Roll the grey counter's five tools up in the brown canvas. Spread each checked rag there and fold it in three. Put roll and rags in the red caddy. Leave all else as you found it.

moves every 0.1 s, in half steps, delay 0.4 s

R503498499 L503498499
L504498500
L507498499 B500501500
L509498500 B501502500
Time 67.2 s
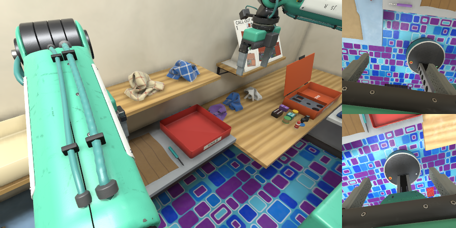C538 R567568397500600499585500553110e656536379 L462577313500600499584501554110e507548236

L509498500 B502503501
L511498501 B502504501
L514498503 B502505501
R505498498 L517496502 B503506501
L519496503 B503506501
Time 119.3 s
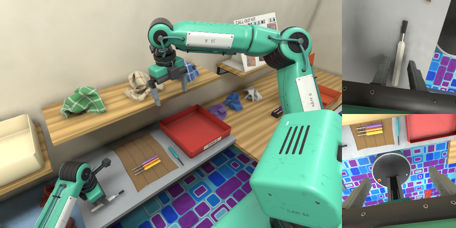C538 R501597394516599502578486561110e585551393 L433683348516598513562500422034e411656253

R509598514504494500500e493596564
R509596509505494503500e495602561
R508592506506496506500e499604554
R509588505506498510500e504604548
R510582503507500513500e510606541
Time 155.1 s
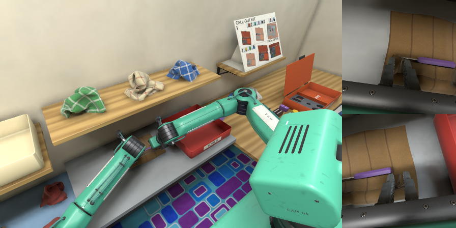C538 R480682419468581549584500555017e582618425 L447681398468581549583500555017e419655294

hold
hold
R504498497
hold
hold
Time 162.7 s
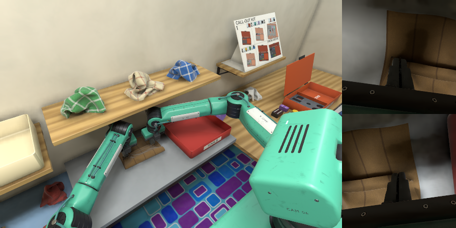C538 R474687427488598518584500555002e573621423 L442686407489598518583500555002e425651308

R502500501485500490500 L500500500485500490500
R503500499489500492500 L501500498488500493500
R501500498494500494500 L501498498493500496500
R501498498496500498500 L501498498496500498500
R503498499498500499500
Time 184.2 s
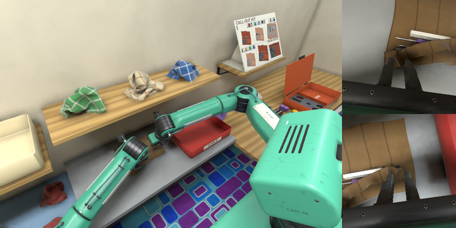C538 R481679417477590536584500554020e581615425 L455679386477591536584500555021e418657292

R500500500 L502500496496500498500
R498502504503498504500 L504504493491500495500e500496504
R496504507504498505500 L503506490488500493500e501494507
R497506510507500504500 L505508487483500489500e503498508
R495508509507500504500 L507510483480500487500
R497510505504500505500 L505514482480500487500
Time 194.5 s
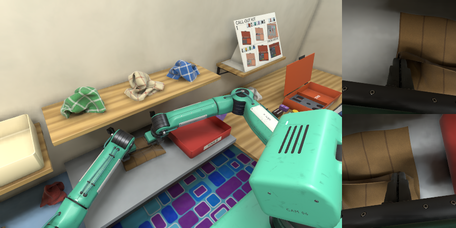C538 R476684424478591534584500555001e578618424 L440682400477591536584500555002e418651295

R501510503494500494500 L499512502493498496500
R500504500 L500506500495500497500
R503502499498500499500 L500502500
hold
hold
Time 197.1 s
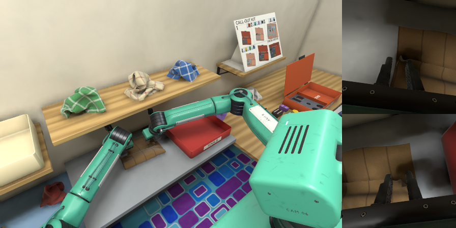C538 R471684433473588540583500556025e576618424 L434683408474588539583500556026e420651299

R487504525502500501500 L486506527
R489506521502500501500 L487506525502500501500
R491506518502500501500 L489504521
R493502514502500501500 L492502516502500501500
R495500509 L495500509
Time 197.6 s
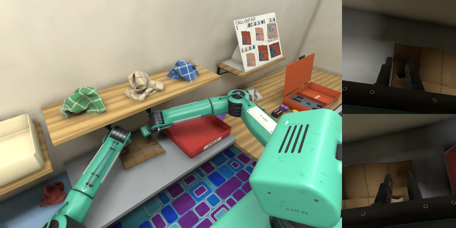C538 R467685440471586543583500556025e575619423 L430685415471586542582500557026e422651302

L498500504
hold
hold
hold
R502498501 L500498500
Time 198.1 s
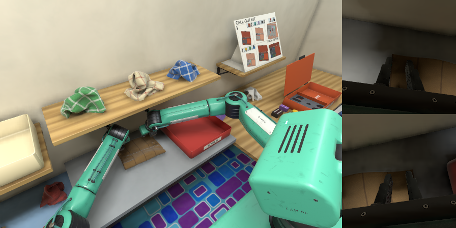C538 R464687444470585544583500556025e572621422 L428686420470585543582500557026e424652306

hold
R504500502 L501498503
R505500503498500499500 L500500504
R506502506 L498502508498500499500
R505504507498500499500 L497504510
R503506506498500499500 L497504510498500499500
R503506506498500499500 L498506508
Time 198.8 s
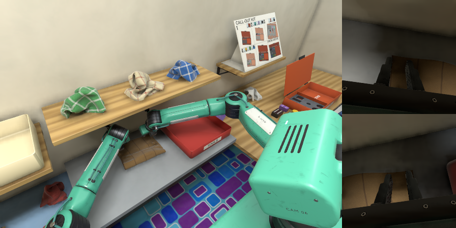C538 R465687445470585543583500556025e572621423 L427686421470585543582500557026e424652306

R503506504 L497506505
R504504502 L498504504
R502502501 L501502503
hold
hold
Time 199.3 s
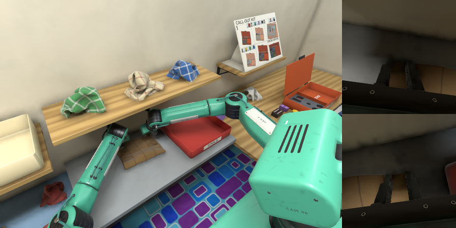C538 R465689447471586542583500556025e573622423 L426688423471586542582500557026e426652309

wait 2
R501500498 L500500500
R500502500 L500502500
R500502500
R500502500 L500504500
R499502502
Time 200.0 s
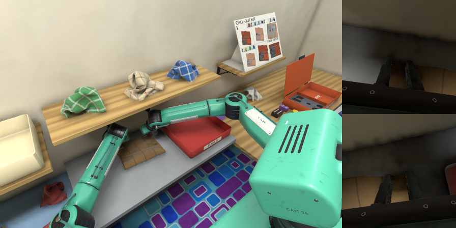C538 R465690447471586542583500556025e573623423 L426689424471586542582500557026e426652309

R499502502
R500504500
R500504500 L502504501
R498504499498500499496 L504506502498500499496
R496504498 L505506503
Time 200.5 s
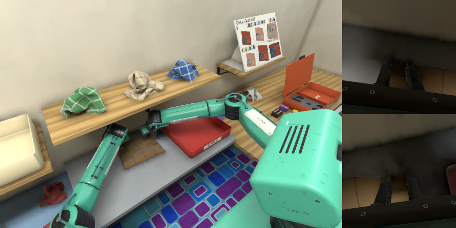C538 R465691448471586542583500556025e572623422 L426689424471586542582500557026e426652310

R495504497500500500495 L505506503500500500495
R496504495 L505506503
R496504495500500500496 L505506503500500500496
R494504494 L507506504
R496506495500500500494 L507506504498500499494
R496506495500500500494 L507506504498500499494
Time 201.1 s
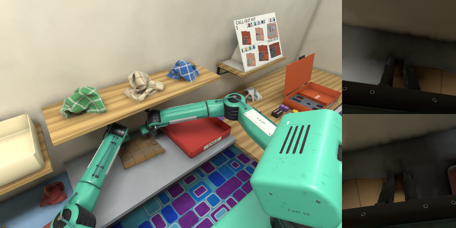C538 R464691447471586542583500556017e571624422 L426689425471586542582500557017e427652310

R497504496498500499495 L504506502500500500495
hold
R499506497
hold
hold
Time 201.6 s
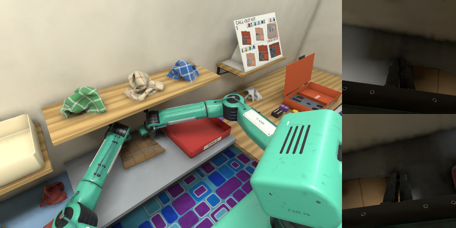C538 R463691446471586542583500556002e569624421 L428689426471586542582501557002e428652312

hold
R501504498
R501502498500498500500 L503504499
R501496498502498501500 L503498499
R502490496502500501500 L503492499502500501500
R502482496504500502500 L504482497504500502500
R503474495504500505500 L503476495505500503500
R506474494506500506500 L506474494507500504500
R506476494507500504500 L506476494506500506500
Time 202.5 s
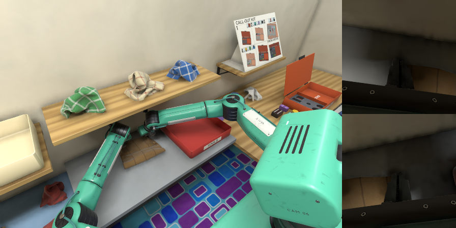C538 R462690446471586542582500557002e570623422 L428689426471586542582500557002e428652312

R505476496507500504500 L506476494508500506500
R504476493508500506500 L506476494509500505500
R505476491510500507500 L505476491511500506500
R507476490511500506500 L506476489510500507500
R507478490511500506500 L507478490510500507500
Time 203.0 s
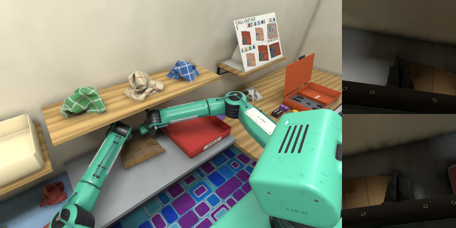C538 R463685445468583546582500557002e572621422 L429684425468583546582501557002e426651310

R507478490510500507500 L507480490510500507500
R508478489510500507500 L506480489510500507500
R507478488510500507500 L508480489508500506500
R507480486510502507500 L509480487509500505500
R509482487509502505500 L509480487511500506500
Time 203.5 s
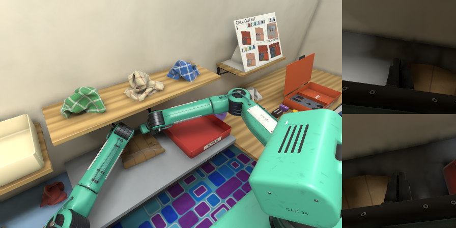C538 R464678443463576554582500557002e576617423 L430677423463575554582500557002e423651305

R509482487509500505500 L507480486510500507500e491496486
R509480487510500507500 L509482487508500506500
R510480485510500507500 L509482487508500506500
R509482487509500505500 L508484489508500506500
R507484490509500505500 L506484489509500505500
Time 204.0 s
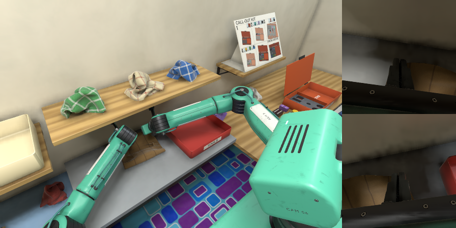C538 R466674440459569560583500556002e578615424 L432672420459569560582500557002e422652302

R506488492507500504500 L506486492507500504500
R506492494505500503500 L506490494
R505494496 L502494496503500504500
L501496498
L501498498500500500500
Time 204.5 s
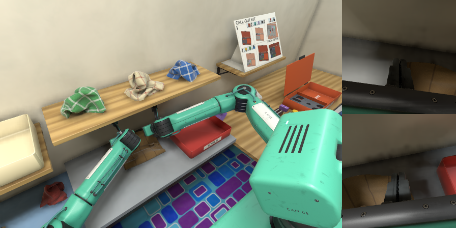C538 R468669437455561565582500557002e580614425 L434668417455561565582500557002e420652298

hold
hold
hold
hold
R501496498502500501500 L504496497502500501500
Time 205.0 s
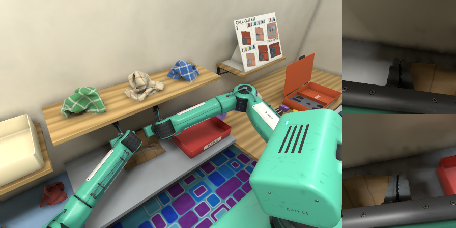C538 R469668436454559567582500557002e581613425 L434667416454559566583501557002e419652298

R502494496503500504500 L505494496
R504492493503500504500 L505492496504500502500
R506488492504500502500 L506488494505500503500
R506486492505500503500 L505486491505500503500
R506486494505500503500 L505486491505500503500
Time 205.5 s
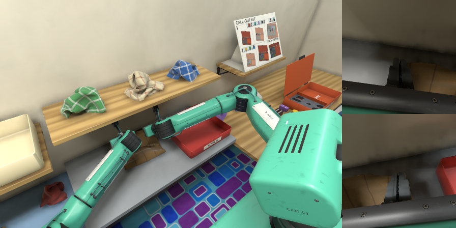C538 R469668436454558567582500557002e581614425 L435667416454559567583500556002e419652297

R506486494505500503500 L506488492505500503500
R505486491504500505500 L506488492505500503500
R506486489504502505500 L506486492505500503500
R507486490504502502500 L507486490
R506488492504500502500 L505488491503500504500
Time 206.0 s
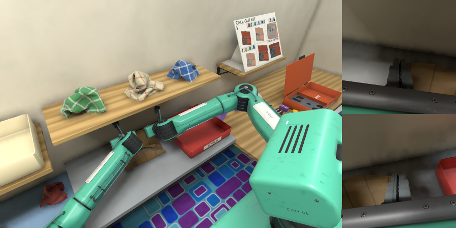C538 R470665435453555569582500557002e582613425 L436664415453555569583500556002e419652296

R506490494 L504488493
R505492496502500501500 L506492494502500501500
R505494496502500501500 L505494496
hold
hold
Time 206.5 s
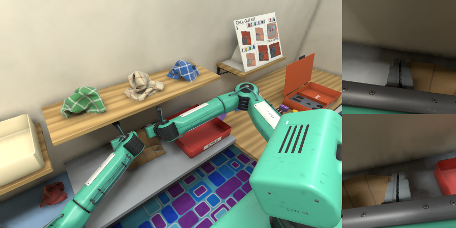C538 R471662433451551571583500556002e582612425 L437661413451551571583500556002e418652294

R501498498 L501498498
hold
hold
R504498497 L502496496
R505496496 L506496494
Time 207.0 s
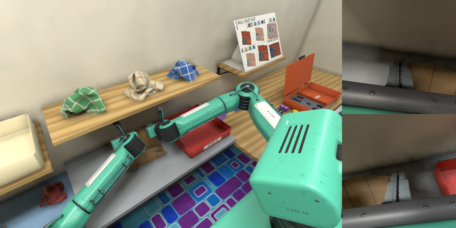C538 R471661432451550571583500556002e583611425 L437660412451550572583500556002e418652294

R507494490 L508494489
R511492483 L510492485
R513490480 L513490480e495494493
R515488476 L516490474e495492493
R518490475 L518490474
R518494474 L518492474501500503500
R518496474 L517496473
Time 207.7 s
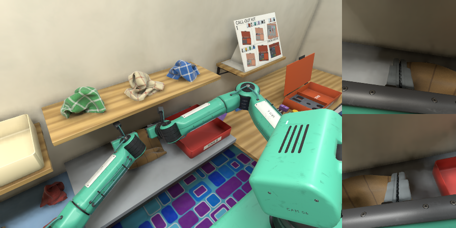C538 R473660430451550571583500556002e583611425 L439659410451550572583500556002e417652293

R518498471 L518498471500500500500
R518500471499500497500 L519500472498500499500
R518502471 L519502472498500499500
R518504471498500499500 L518504474498500499500
R518506474498500499500 L518504474498500499500
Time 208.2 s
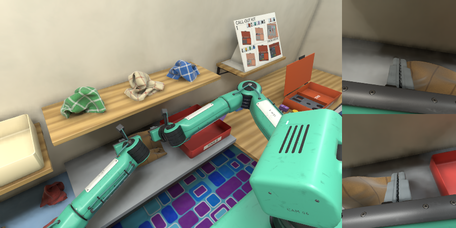C538 R477659423451550571583500556002e584609425 L443657402451549572583500556002e416652290

R518506474498500499500 L517506473496500498500e496500491
R518508475496500498500 L517508473496500498500e498498495
R516510474496500495500 L518510474496500498500e500504496
R516512474 L518512474495500497500e500504496
R516516474496500498500 L516514474496500495500
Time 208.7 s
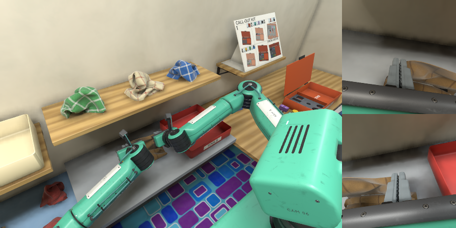C538 R482660415452551571582500557002e585610425 L448659395452551571583500556002e415653287

R517518477495500497500 L515516476496500495500
R517520477493500496500 L514518478495500497500
R514522478494500494500 L516520479493500496500
R513522480494500494500 L513522480493500496500
R512524481493500496500 L512524481493500496500
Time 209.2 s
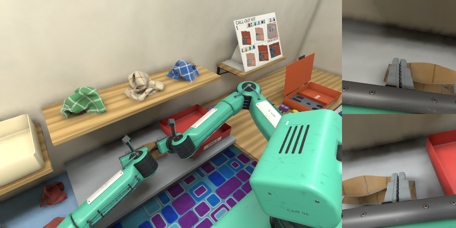C538 R486663409453555569582500557002e584611425 L452662388453555569583500556002e415653286

R511526483493500496500 L512526481494500494500
R510528485493500496500 L511528483494500494500
R509528487494500494500 L509528487493498496500
R507528490494500494500 L507530490493500496500
R506530494495500497500 L506530492495500497500e501508494
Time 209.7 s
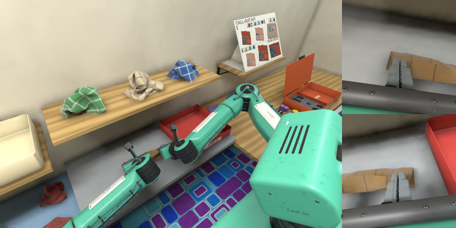C538 R489670403455561565582500557002e583614425 L455669383455561566583500556002e415656284

R505530496495500497500 L505530496496500495500e499506493
R501530498495500497500 L503530499496500495500
R498528504495500497500 L498528504495500497500
R496526507496500498500 L496526507495500497500
R494522511496500498500 L494524511
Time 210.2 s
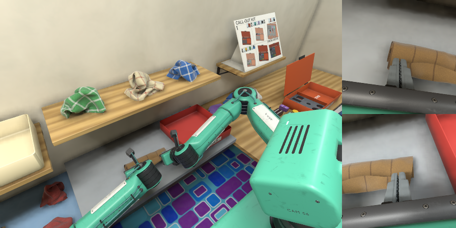C538 R491679400458567561582500557002e582619425 L458678380458567562583500556002e416660282

R494518511 L494518511
R494512511 L495512509500500500500
R498506508 L496506507
R501502503
R500500500 L500500500
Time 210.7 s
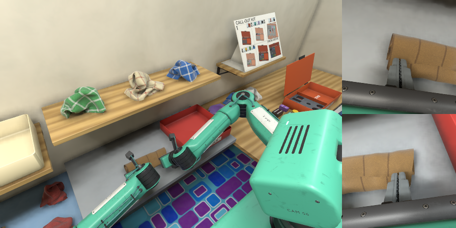C538 R490687402460571558582500557002e582623426 L456686382460570559583500556002e417663281

hold
hold
hold
L504496497
R504496497
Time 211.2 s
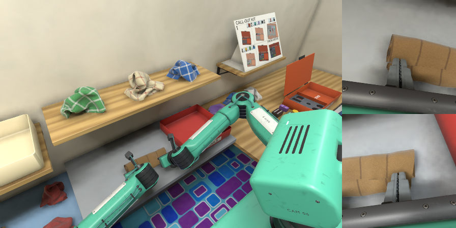C538 R489688404460571558582500557002e582623426 L455687383460570559583500556002e417663282

R506492492503500499500 L506494494
R508490489504500502500 L508492489502500501500
R510490485505500503500 L510490485505500503500
R512490481505502503500 L511490483505500503500
R513492480507502504500 L512492481506500506500
R511496479509500505500 L515494481506500506500
